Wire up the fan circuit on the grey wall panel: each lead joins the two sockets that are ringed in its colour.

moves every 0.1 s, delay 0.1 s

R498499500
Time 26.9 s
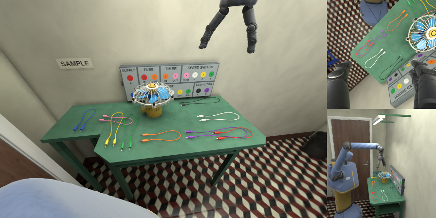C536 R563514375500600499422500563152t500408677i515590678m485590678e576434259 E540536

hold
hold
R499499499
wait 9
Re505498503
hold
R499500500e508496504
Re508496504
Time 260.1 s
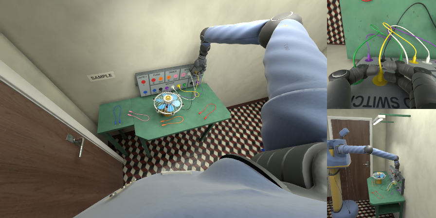C553 R580662478498600506404500473017t500479658i515518660m485519660e615539374 E488553

Rt500498500m500502500
hold
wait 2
R499495497
R500487496
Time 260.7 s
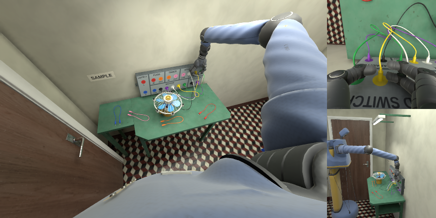C553 R580662478498600506404500473022t500477658i515521660m485521660e615539374 E488553

R495482493500497500500
R484484487499491500500
R472489482499486500500
R462491479499481501500
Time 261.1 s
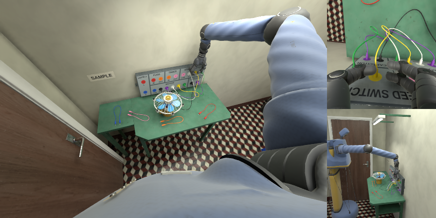C553 R576657474498600505406500465022t500477658i515521660m485521660e617535372 E488553

R456493476498478501500e489492504
R451494473497476501500e484491506
R449494471497475501500e482492507
R449496470497475502500e482494507
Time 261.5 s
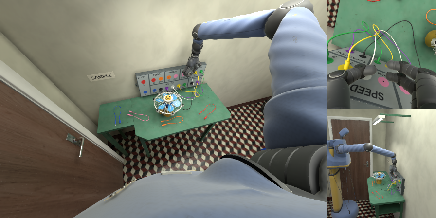C553 R557654464496600502423498436022t500477658i515521660m485521660e615530373 E488553

R449498470497476502500
R450499469497477502500
R448500466497476501500
R447501462498475500500e473495509
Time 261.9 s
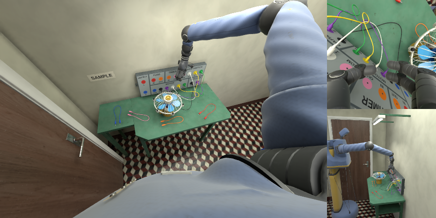C553 R536654451494600496451494413022t500477658i515521660m485521660e608527375 E488553

R445502460498474500500e470493509
R444503460499473500500e465494510
R443504461499472499500
R442506464499470499500
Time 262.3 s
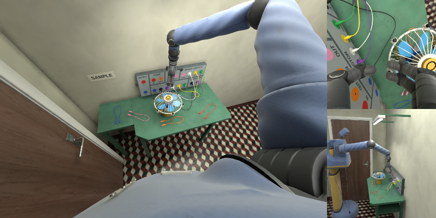C553 R511656432498600492493492401022t500477658i515521660m485521660e592522379 E488553

R440507467499468500500
R440509469499468500500e444498509
R440510470499469500500
R441511470499471499500
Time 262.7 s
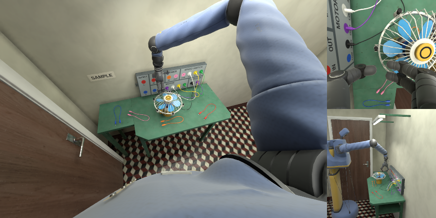C553 R489660420503600491534491406022t500477658i515521660m485521660e576520382 E488553

R444514470500474500500
R446518470501476501500e449510502
R448521471501477502500e450511500
R447524471501475502500e447513498
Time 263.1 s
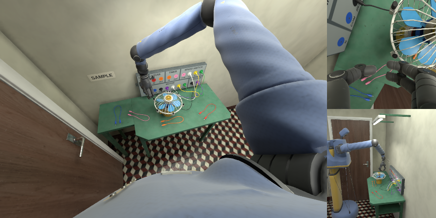C553 R464669406506600493570491429022t500477658i515521660m485521660e547523383 E488553

R446526471501474502500e446516496
R445529472501473502500e450527496
R446530472501472502500e456536496
R447531473501471503500e453530492
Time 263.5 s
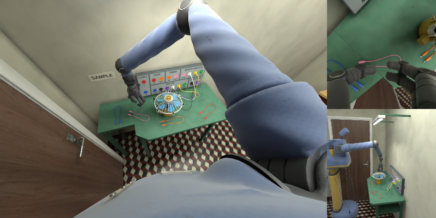C553 R441682394506600496592493462022t500477658i515521660m485521660e525532381 E488553

R447530473500470504500e450524488
R447531472500471504500e456533488
R449530473500474503500e463544489
R454529476500477503500e468545489
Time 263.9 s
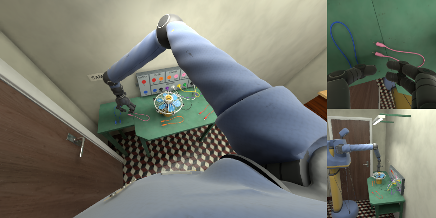C553 R422693384503600497600497499022t500477658i515521660m485521660e510540377 E488553

R461524480499481502500e469537487
R471519484499486501500e476531488
R479511489500491501500e486523491
R488506493500494501500e491517495
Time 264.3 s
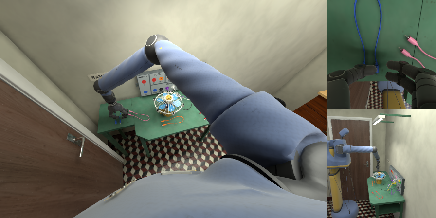C553 R407703376502600495597499525022t500477658i515521660m485521660e497556371 E488553

R494503496e495510497
R498501498e497504498
hold
hold
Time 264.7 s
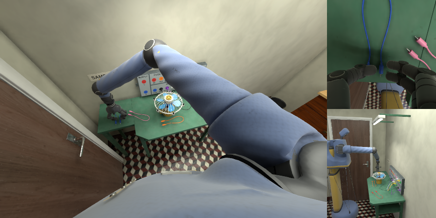C553 R404705375502600495596500529022t500477658i515521660m485521660e495560370 E488553

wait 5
R500499499
hold
hold
R503506500499499505500
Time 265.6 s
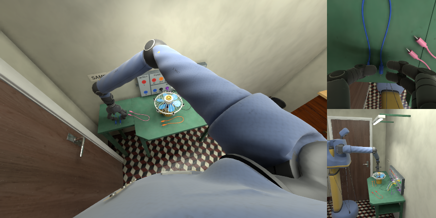C553 R404705375502600495596500528022t500477658i515521660m485521660e495560370 E488553

R505512501498499509500
R506514501498500508500
R504512500
R505509500501500498500
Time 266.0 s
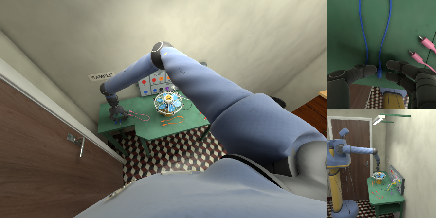C553 R405711375492599493595509529022t500477658i515521660m485521660e503564374 E488553

R506505501502500494500
R505501501502500493500
R506501500502500494500
Rt500501500
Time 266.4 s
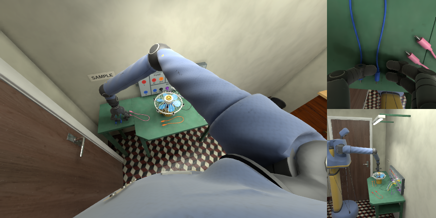C553 R408712377501600495596501529021t500477658i515520660m485521660e499564372 E488553

hold
hold
hold
Rt500504500i500497500m500496500
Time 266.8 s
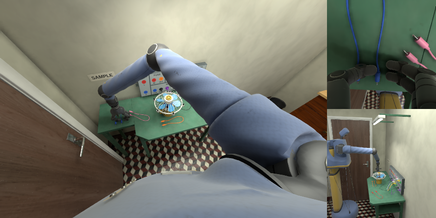C553 R409712376501600496596500529020t500478658i515520660m485521660e498564371 E488553

Rt500505500i500496500m500495500
hold
R500500499t500503500i500496500m500495500
Rt500503500i500496500m500495500
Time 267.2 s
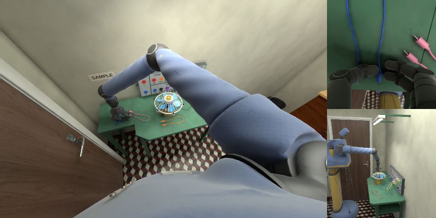C553 R409712377501600496596500529011t500483658i515516659m485516660e498564371 E488553

Rt500503500i500496501m500495500
Rt500503500i500496501m500495500
Rt500498500i500496501m500501500
Rt500498500i500496501m500501500
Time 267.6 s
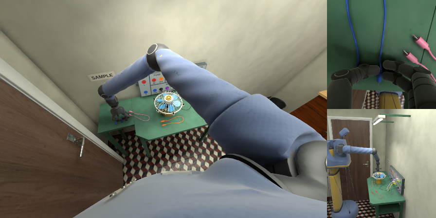C553 R409712377501600496596500529005t500485658i515511660m485512660e498564371 E488553

Ri500496500
Rt500505498i500498499m500495498
Rt500510495i500495497m500491496
Rt500513493i500493495m500489494
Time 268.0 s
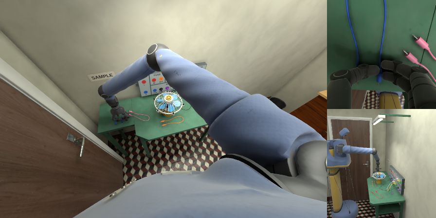C553 R409712377501600496596500529002t500485658i515508659m485511660e498564371 E488553

Ri500494496m500490495
Rt500506498i500497499m500493497
Rt500503499i500499500m500494498
Rt500504499
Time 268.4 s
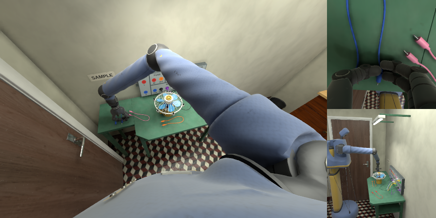C553 R409713377501600496596500529000t500488657i515506658m485511660e498564371 E488553

hold
hold
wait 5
R500489499t500505497i500497499m500493497
R499476500500501500500t500507496i500496498m500492496
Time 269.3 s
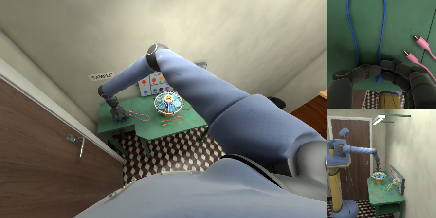C553 R409712377501600496596500529000t500488658i515507658m485511660e498564371 E488553

R498462503500508500500t500505498i500498499m500493497
R497454506499518500500
R493454512498529500500i500498499m500492497
R492458516498537500500t500507496i500496498m500491496
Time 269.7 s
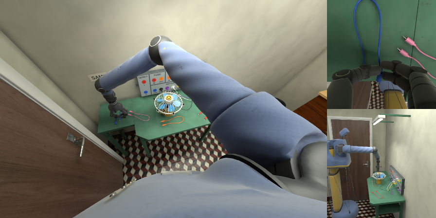C553 R408699378500600495599500517000t500488658i515506659m485511661e502556374 E488553

R491462518498541500500t500508495i500495497m500490495
R490462518498542500500t500510494i500494497m500489494
R491462518498542501500t500511493i500493496m500488493
R491461516498541501500t500512493i500493496m500487493
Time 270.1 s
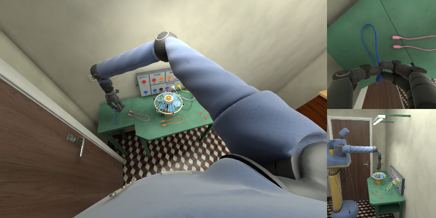C553 R404682386497600493591500460000t500488658i515505658m485511661e507554376 E488553

R492461517498541501500e506496503
R491460516498541502500i500493496
R491458515499542503500e508480503
R492456514499542504500
